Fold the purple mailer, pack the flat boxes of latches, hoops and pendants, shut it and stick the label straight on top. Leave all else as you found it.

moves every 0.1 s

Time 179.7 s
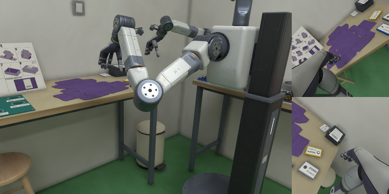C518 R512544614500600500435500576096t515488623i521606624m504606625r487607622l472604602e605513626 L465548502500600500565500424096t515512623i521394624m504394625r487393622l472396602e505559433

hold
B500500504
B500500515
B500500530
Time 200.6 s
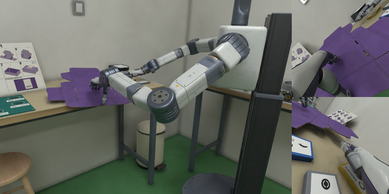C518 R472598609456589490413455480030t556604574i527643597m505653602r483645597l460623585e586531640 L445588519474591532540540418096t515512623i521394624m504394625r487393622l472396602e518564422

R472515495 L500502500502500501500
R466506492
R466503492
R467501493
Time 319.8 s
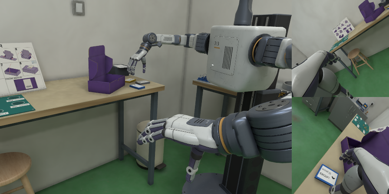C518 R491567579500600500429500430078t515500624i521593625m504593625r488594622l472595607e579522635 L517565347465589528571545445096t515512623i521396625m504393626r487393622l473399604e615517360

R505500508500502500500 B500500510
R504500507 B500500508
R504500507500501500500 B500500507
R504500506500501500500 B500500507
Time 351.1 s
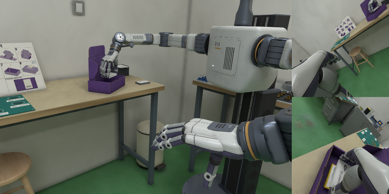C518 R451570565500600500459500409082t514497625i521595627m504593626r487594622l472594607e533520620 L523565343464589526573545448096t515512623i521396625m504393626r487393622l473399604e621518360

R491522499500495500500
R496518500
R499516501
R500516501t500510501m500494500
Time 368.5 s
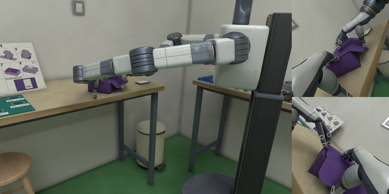C518 R457580556445582517422443524096t515487622i521606624m504606625r487607622l472605602e547523605 L439581530503586551492551415096t515513623i521394624m504393625r487393622l472397603e499532447

Rt501502501
Rt501501500 Li501504501m501521503
Rt501499499
Rt501497499 Li501504501
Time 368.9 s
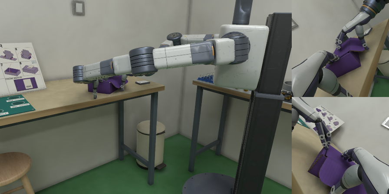C518 R457580556445582517422443524096t514485621i521606624m504606625r487607622l472605602e547523605 L439582530503586551492551415096t515513623i521393624m504392625r487393622l472397603e499532447

Lm500523503
Rt501499500 Li500504501
Rt501500500
R496503501t501501500 Li500503501m501524503
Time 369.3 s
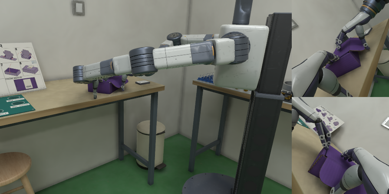C518 R457580556445582517422443524096t515482620i521606624m504606625r487607622l472605602e547523605 L439582530503586551492551415096t515512623i521393623m504392625r487393622l472397603e499532447

hold
Lm501525503
R494502502
R491500503500499499500 Lm500526502
R488498504499499498500
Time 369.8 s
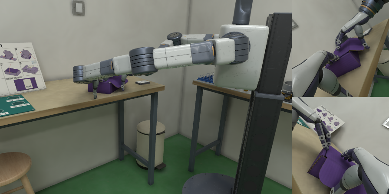C518 R457579556446582517421443524096t515480618i521606624m504606625r487607622l472605602e547523606 L439582530503586551492551415096t515512623i521392623m504392625r487393622l472397603e499532447

R486496505498502498500
R487495506498504497500t500504502e496492494 Lm501527502e500500505
R487494506498507496500
R488494508497509495500 Li502503500
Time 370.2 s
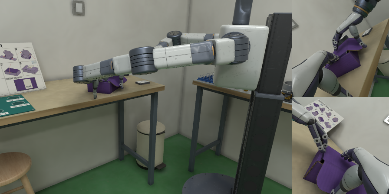C518 R454577558452586518420449531096t513475616i521606624m504606625r487607622l472605602e546520604 L439582530503586551492551415096t515513623i520392623m503392625r487393622l472397603e499532447

R488493508496509494500
R489492507495509494500
R490491507494509494500t503509504 Lm502527502
R490491508494510494500t505511504
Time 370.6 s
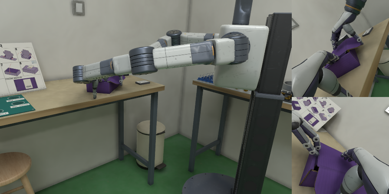C518 R452574561461591517420458543096t510477617i521606624m504606625r487607622l472605602e544518602 L439582530503586551493551415096t515513623i520392623m503393625r487393622l472397603e499532447

R490490508494511496500t507510504 Li503503501m502527503
R491490507494512497500t509509504 Li504503501m503526503
R491490507494512497500t511508504
R490492507495513498500t513507504e495495489 Li504504501
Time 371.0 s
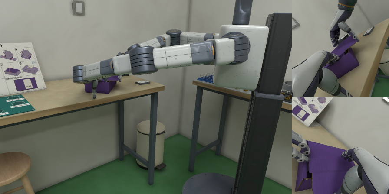C518 R452570564471595514426468559096t507482619i521606624m504606625r487607622l472605602e543517600 L438581529502586551494551414096t515513623i520391623m501394625r487393622l472397603e499531447

R489494507495514500500t515507504e494496487 Li504504501
R488496507495514502500t517508504 Li504504501m505525503
R487499508495514502500t518509504
R490503507495513503500t516509503 Lm506526503
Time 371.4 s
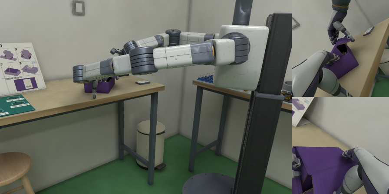C518 R450568566471595513438471572096t508482620i521606624m505607625r490609621l472605602e542517596 L438581529502586551494551414096t515513623i522393624m501393625r487393622l472397603e499532447

R493505507494511503500t519511504 Li502502500
R494507508492509503500t522512504r497497501
R496508509492508504500t523514505r497496501 Lm507527502
R497508509491509503500t524516505m497496501r494495502
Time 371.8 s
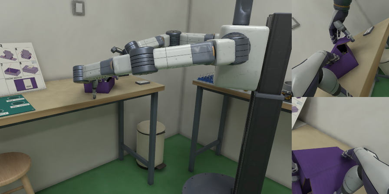C518 R450568567467594509442472577096t507482620i521606624m507609624r493611620l472605602e542518597 L438581529502586551494551414096t515513623i522393624m502393625r487393622l472397603e499532447

R496508508490510501500t524518506r492494502 Li501501500
R496508508489510500500t524521506m496494501r491493503 Li501501500
R497509507489509499500t526523507r491492503
R497509507489509498500t527526508m495493502r493491503 Lm505527502
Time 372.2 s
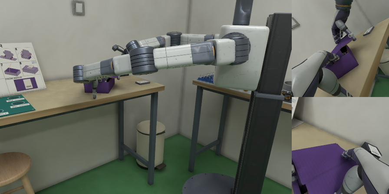C518 R452569568466594501446479582096t505481619i521606624m505608625r489611620l472605602e544520601 L438581529502586551494551414096t515513623i522393624m504393625r487393622l472397603e499532447

R496508505489508496500t527527508r494490503
R495507504490507495500t526528507m497495501r496491503e498499498 Li501500499
R495506503492506494500t526528507 Lm505527502
R495504503493505493500t525527506m501500500r498492502
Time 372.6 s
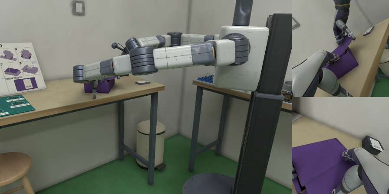C518 R455570568474596491448493585096t511487622i521606624m501603626r486609621l472605602e545520602 L438581529502586551494551414096t515513623i521393623m504393625r487393622l472397603e499532447

R496506503493505492500t524525505m502503499
R496507502494505494500t523524504 Li501499499
R494506502m501502500 Li501499499
R494506503498505498500m501501500r497489503
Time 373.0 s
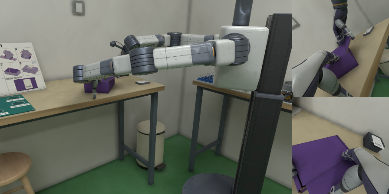C518 R456570568480597487448501585096t516491624i521606624m503606625r487609621l472605602e545520602 L438581529502586551494551414096t515513623i521392623m505393625r487393622l472397603e499532447

Rr497488503
Rt518519503
R493507502r497488503
Rt517518503r497488503
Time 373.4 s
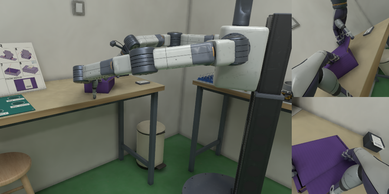C518 R456570568480597486448501585096t517490624i521606624m504606625r487608621l472605602e545520602 L438581529502586551494551414096t515513623i521392623m505393625r487393622l472397603e499532447

Rt516518503r497488503 Li501499499m504527502
hold
Rt516517503r497487503
Rt516516502 Li501498499
Rt515515502
R494506502t515514502 Lm503528502
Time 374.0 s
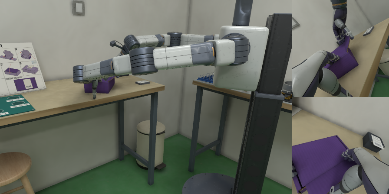C518 R456570568480597487448501585096t518491624i521606624m504606625r487608621l472605602e545520602 L438581529502586551494551414096t515513623i521392623m505393625r487393622l472397603e499532447

R496497502t514513502r497487503
R499485501
R499471501t511512502r497489502
R498461501499503499500t508510502r497491501e499479497 Li500499499
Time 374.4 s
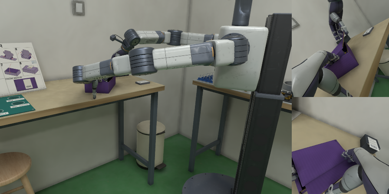C518 R456560568480597487449501586096t524494625i521606624m504606625r487603623l472605602e545516603 L438582529502586551493551415096t515513623i522392623m505393625r487393622l472397603e499532446

R497463501500499498500t506508502e500477497
R496468500501494498500t503506501r498494501 Li500499499
R497482498502488498500t500502500r499497501
R497492496503484497500t494496499r500501500 Li499499499m501529503
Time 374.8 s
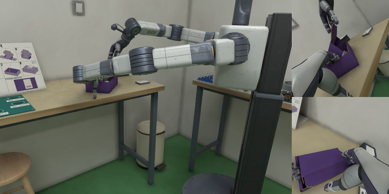C518 R457548567483598487440500580091t528500626i521606624m504606625r485597623l472605602e546509603 L439582530503586551492551415096t515513623i522392623m506392625r487393622l472397603e499532447

R497499496503483497500t489490498r501507499 Li499499499
R498500496503482498500t490490497r502508498 Li499499499
R498501496504482498500t494493498r502507498 Li499499499
R498501496504482497500e505495506 Lm500530502r500501499
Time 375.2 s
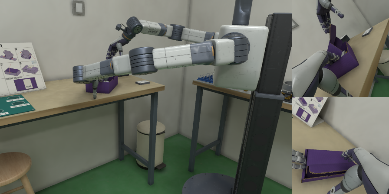C518 R457547565489599489421498561096t516489623i521606624m504606625r487605622l472605602e548508606 L439582530503586551492551415096t515513623i522392623m506392625r487393622l472397603e499532447

R498500496503482497500e503497505
R498500496503482498500e504499506
R498501496503483498500
R498501496504483498500 Lm501530502r500499501
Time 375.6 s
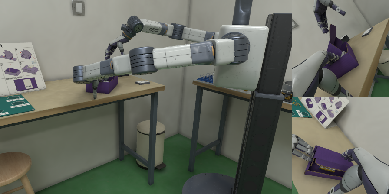C518 R458546563495600493406498535096t515488623i521606624m504606625r488607621l472605602e549507608 L439582530503586551492551415096t515513623i521392623m505392625r487394621l472397603e499532447

R497500496504482498500
R497500496503482497500 Li499500499
R498500496503482497500 Lm501531502
R498501496503483498500
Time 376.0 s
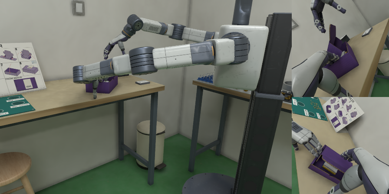C518 R459544561499600499400500508096t516488623i521606624m504606625r488607621l472605602e549508609 L439582530503586551492551415096t515513623i521392623m504392625r487393622l472397603e499532447

R497502498502489498500
R496502500501496499500 Li500500499
Lr500501500
R497503501
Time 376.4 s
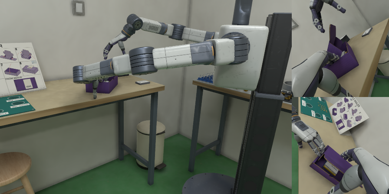C518 R459544560500600500400500501096t516488623i521606624m504606625r488607621l472605602e549508609 L439582530503586551492551415096t515513623i521392623m504392625r487393622l472397603e499532447

hold
L501523498
L501515498
L500505499
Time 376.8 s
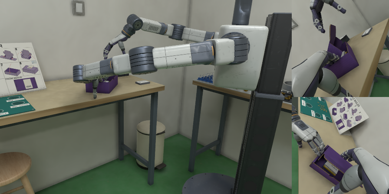C518 R459544560500600500400500501096t516488623i521606624m504606625r488607621l472605602e550508609 L439581530503586551492551414096t515513623i521393623m504393625r487393622l472397603e499531446

L499497499492500499500m501530501
L498493497491500500500i500498499
L496497495491500500500i500498499m500520499r500499500
L494503496492499500500m499514499r500497499
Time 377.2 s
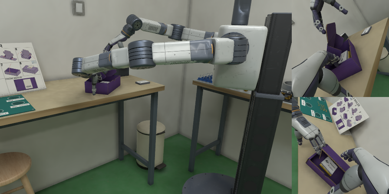C518 R459545560500600500400500501096t516488623i521606624m504606625r488607621l472605602e550508609 L438577529503590543492543410094t515513623i521397625m505410627r488396622l472397603e498526447

L495511497494499500500i500498499m499508500r500496499
L497519498m498505500
L498525498m498502500
L498530499m498502501r500498499
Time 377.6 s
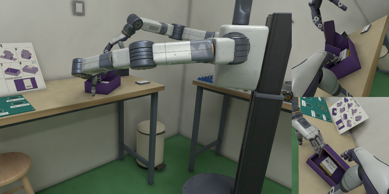C518 R459544560500600500400500501096t516488623i521606624m504606625r488607621l472605602e550508609 L437579528502590543492543410096t515513623i521398625m505402624r488392622l472397603e498527448

L498533500m498503502
L499537501i501496499m497505503r500501500
L499536502m497506504
L496504502500500499500t501498501i501502501r500502500l499499500
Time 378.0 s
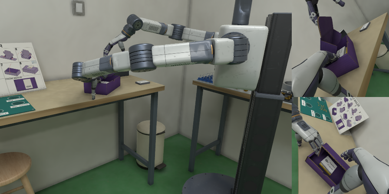C518 R459545561500600500400500501096t515488623i521606624m504606625r488607621l472605602e550508609 L437583529502591541493541409096t517515622i522393624m503403627r488394622l472397603e498529449

Lt499496501m499501501r500501500
Lt498495502i500502501m499498501
Lm500496500
Lt496496501i499502501m501496499
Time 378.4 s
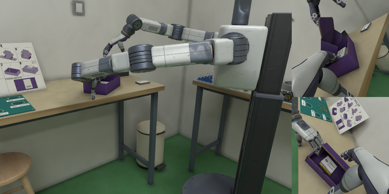C518 R459544560500600500400500501096t516488623i521606624m504606625r488607621l472605602e550508609 L437583528503590544493544410096t517513623i522394624m502400628r488395622l472396602e498530449

Lt496497501i499500500m501493498r499498500l500499500
L500501500m501493498r500498500
L500496499t496496501m501494498r500499500
L499491499m501496498
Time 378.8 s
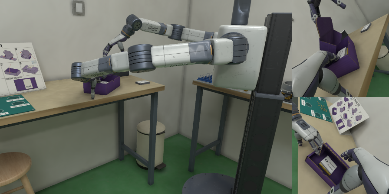C518 R458545560501600500400501501096t516488623i521606624m504606625r488607621l472605602e550508609 L437582528503590544493544410096t513510624i521394624m504394625r487393622l472397603e498529448

L500487499t501501500m501497499
L500486499t502502499m501497499
L500487499t502502499
L500492499t501501500
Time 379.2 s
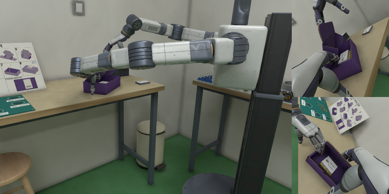C518 R459545560501600500400501501096t516488623i521606624m504606625r488607621l472605602e550508609 L437577528503590544493544411096t514512623i521394624m505392625r487393622l472397603e498526447

L500496500m500499500
Lm499500500
hold
hold
L499502498m499500501
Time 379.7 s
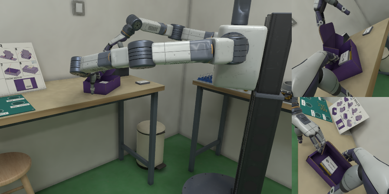C518 R459545560501600500400501501096t516488623i521606624m504606625r488607621l472605602e550508609 L437576528503590544493544411096t515512623i521394624m504392625r487393622l472397603e498526446

L497505495501499500500
L495507493501498500500m500501501
L495507493501498499500m500501500
L497506495
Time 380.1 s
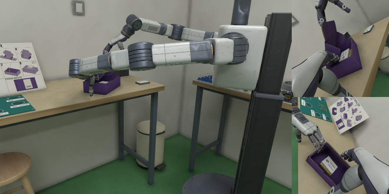C518 R459545560501600500400501501096t516488623i521606624m504606625r488607621l472605602e550508609 L435578525502589546495546411096t515512623i521394624m504393626r487393622l472397603e499528446

hold
hold
L500500500
hold
L498502499
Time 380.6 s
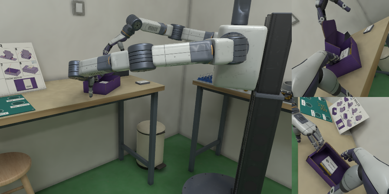C518 R459545560501600500400501501096t516488623i521606624m504606625r488607621l472605602e550508609 L435579525503589546495546411096t515512623i521394624m504393625r487393622l472397603e499528446

L497505499
L498507499
L499507500
L499509499m500501500
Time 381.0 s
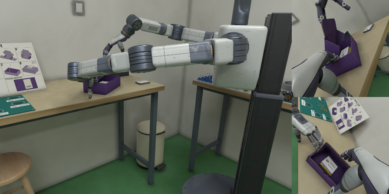C518 R459545560500600500400500501096t516488623i521606624m504606625r488607621l472605602e550508609 L434580524502589546495546412096t515512623i521393624m504392625r487393622l472397603e499530448

L500511500
L500513500i501502501m500504501
L499514500i501504502m500506502
Lm500507502
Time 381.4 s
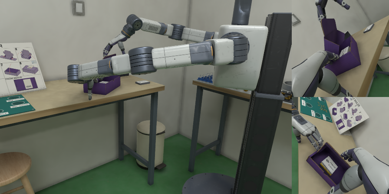C518 R459544560500600500400500501096t516488623i521606624m504606625r488607621l472605602e550508609 L434582524502587548495549413096t515512623i521390622m504388624r487393622l472397603e499532448

L500512501i500507503m500509503
Li500508503m499510503
Li500509503m499511503
Lm499512502
L500515501493500500500i499508503m499513502
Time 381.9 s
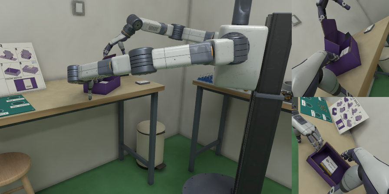C518 R459544560500600500400500501096t516488623i521606624m504606625r488607621l472605602e550508609 L434581524502587549495549413096t515512623i521393623m504390624r487393622l472397603e499532448

L500519500491500500500i500508503
L500522499489500500500i500508503m499513503
R495503498500501499500 L499525500489500499500m500515503
R490507488499506498500 L499525501490500499500i500511504m500517504
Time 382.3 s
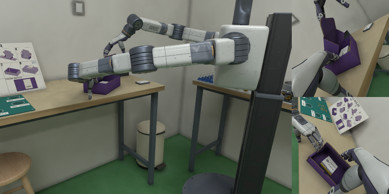C518 R459544560500600500400500501096t515488623i521606624m504606625r488607621l472605602e549508608 L434581524501589546495546411096t515512623i521390623m504388624r487393622l472397603e499531449

R485510478499511496500 Li500513504m499519504
R483511473500513495500 Lm499520504
R484512473499513495500 L500525501i500515505m499521504
R491517479499510493500 Lm499523504
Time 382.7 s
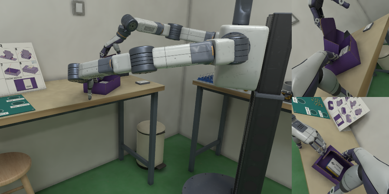C518 R455547548506600498402507520096t516488623i521606624m504606625r488607621l472605602e542508594 L434582524501589546495546412096t515512623i521390622m504387623r487393622l472397603e499531449

R498522485498506491500 Li500517505m499524504
R500527492497503489500 Li500517505m499525504
R496531499496501487500 Li500517505m499526504
R486531504497500488500 Li500517505m499526504
